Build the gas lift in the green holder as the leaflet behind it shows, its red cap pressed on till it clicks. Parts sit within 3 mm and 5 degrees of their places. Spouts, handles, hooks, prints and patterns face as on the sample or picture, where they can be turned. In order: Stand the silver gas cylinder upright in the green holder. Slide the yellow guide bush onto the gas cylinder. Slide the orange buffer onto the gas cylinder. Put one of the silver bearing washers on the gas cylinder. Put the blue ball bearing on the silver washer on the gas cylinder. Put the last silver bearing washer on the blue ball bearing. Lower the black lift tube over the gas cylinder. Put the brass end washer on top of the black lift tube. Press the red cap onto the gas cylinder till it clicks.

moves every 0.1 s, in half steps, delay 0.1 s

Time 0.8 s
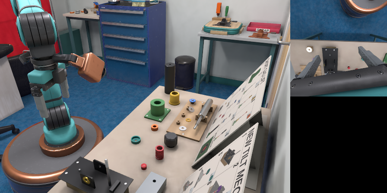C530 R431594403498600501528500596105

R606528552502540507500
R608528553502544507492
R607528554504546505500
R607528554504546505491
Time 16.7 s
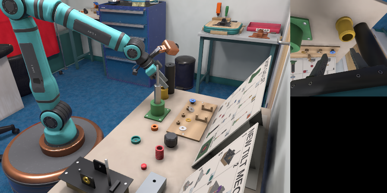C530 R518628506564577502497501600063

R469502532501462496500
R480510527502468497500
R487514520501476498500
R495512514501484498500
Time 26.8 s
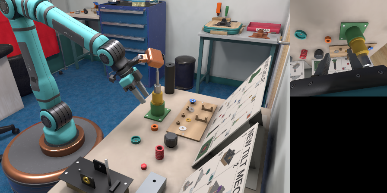C530 R495626454550586488525499597047

R527580448504512521500
R525570466502510517497
R518550483502508511497
R510532493501504508500
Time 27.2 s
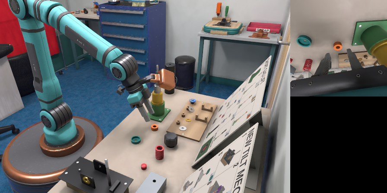C530 R499638447539591487531500595044

R504514498
hold
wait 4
R502502501
R504508501
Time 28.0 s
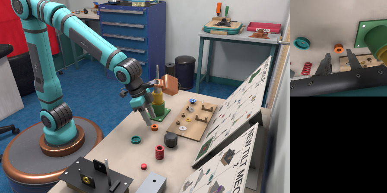C530 R500642446537592487532500595044

R508520499
R510528497
R510528497
R508524499
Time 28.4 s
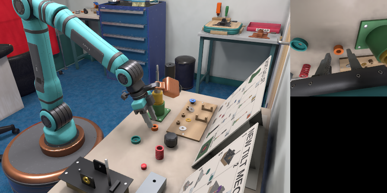C530 R502645446537592487532500595044

R506518499
R506512499
R503504500
hold
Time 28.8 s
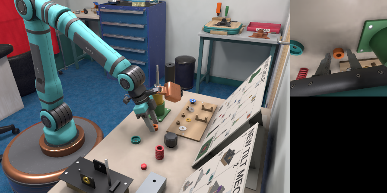C530 R503649445536592487532500595044

hold
R499498502500500500460
R499498502500500500460
R499498502500500500460
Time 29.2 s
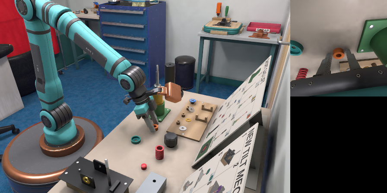C530 R504650445537592487532500595031

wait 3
R499490502
R497480500
R496462502
R496444502
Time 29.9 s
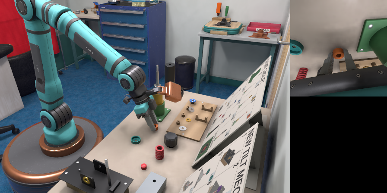C530 R504648445536592487532500595029

R494422505500502500500
R492404507
R490388513500504500500
R490378517500504500500
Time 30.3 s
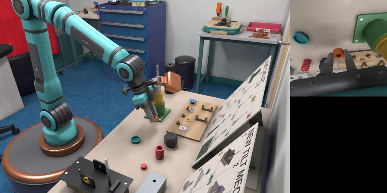C530 R503636446536592487533500594029

R493374522500504500500
R494374528500504500500
R498376533500504500500
R502378541500504500500
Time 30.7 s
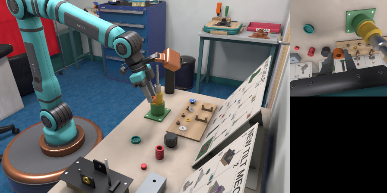C530 R502614449536592486535500594029

R509382549500504500500
R513388557500504500500
R517404568501504498500
R521424573501504498500
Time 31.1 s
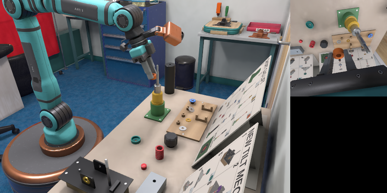C530 R503593458535592485538500593029

R521456568
R519484562500502500500
R513506542
R507512528
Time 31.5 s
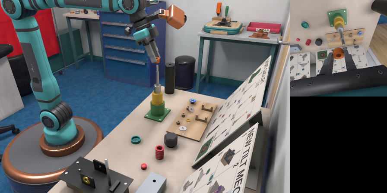C530 R507583471535592484540500592029

R502510511
hold
hold
hold
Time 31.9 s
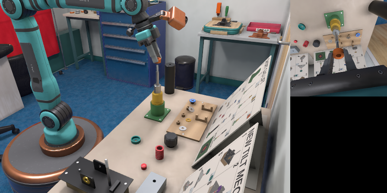C530 R508585473535592485540500592029

R497504500
R497514500
R497528500
R497540500
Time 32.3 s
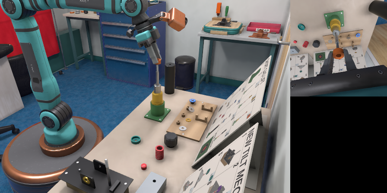C530 R508588473535592485540500592029

R497540500
R499534502
R499528502
R499526502
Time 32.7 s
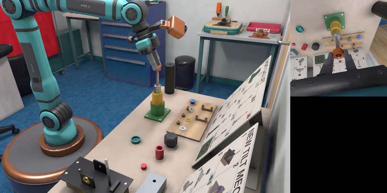C530 R508595473535592485540500592029

R497532500
R497540500
R497548500
R497554500
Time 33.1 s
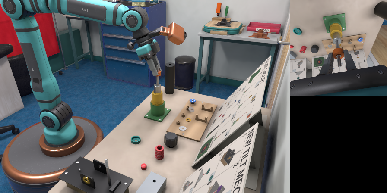C530 R508601473535592485540500592029

R499546502
R499536502
R499522502
R497516500
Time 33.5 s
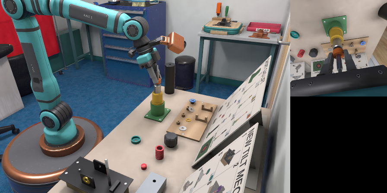C530 R508609473535592485540500592029

R497508500
hold
hold
R499498502500500500515
